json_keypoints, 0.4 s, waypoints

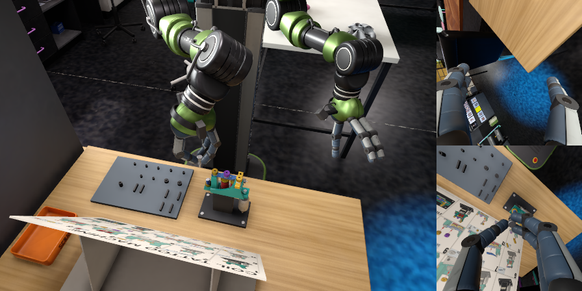R 543 38 1055, -4 3 -100, -63 78 5, 3, tips 0 -10 145, 12 11 147, -12 11 146. L 413 404 1008, 61 33 -72, -63 -34 -69, 126, tips 0 75 145, 12 -74 147, -12 -74 147. Base. Camera 952 165 1533, -68 -13 -72, -20 98 1
{"right": {"points": [547.4, 34.7, 1174.7, 550.3, 29.2, 1054.3, 535.9, 47.2, 1055.4], "thumb": [0.0, -9.5, 145.2], "index": [11.5, 10.9, 146.9], "middle": [-11.5, 10.6, 146.5]}, "left": {"points": [339.9, 363.7, 1094.8, 366.8, 378.8, 957.7, 459.1, 428.9, 1059.2], "thumb": [0.0, 75.2, 145.4], "index": [11.5, -74.0, 146.5], "middle": [-11.5, -74.0, 146.5]}, "base": [0.0, 0.0, 0.000]}

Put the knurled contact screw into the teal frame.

{"right": {"points": [552.0, 125.4, 1208.3, 552.6, 121.2, 1088.0, 540.7, 137.2, 1089.0], "thumb": [0.0, -7.6, 144.5], "index": [11.5, 8.1, 146.1], "middle": [-11.5, 9.4, 145.8]}, "left": {"points": [339.7, 363.9, 1094.7, 366.7, 379.0, 957.7, 459.1, 429.0, 1059.2], "index": [11.5, -74.1, 146.5], "middle": [-11.5, -74.1, 146.5]}, "base": [0.0, -0.1, 0.000]}
